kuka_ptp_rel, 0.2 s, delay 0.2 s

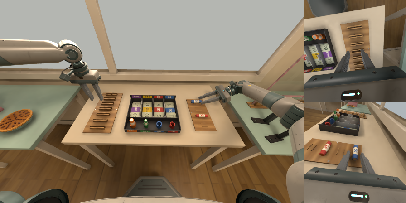R joints 68 53 -84 53 -32 80 -105, 664 -367 36, 2 87 -50, 100 -2 0, 41. L joints 118 54 -120 112 103 -78 51, 555 324 168, 0 0 -100, 1 100 0, 44. Torso joints 680. Base. Head 0 47. Camera 136 0 585, 68 0 -73, 0 -100 0

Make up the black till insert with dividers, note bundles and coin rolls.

R: PTP_REL {A1 -0.06, A2 0.01, A3 0.02, A4 0.06, A5 -0.01, A6 -0.06, A7 0.00}
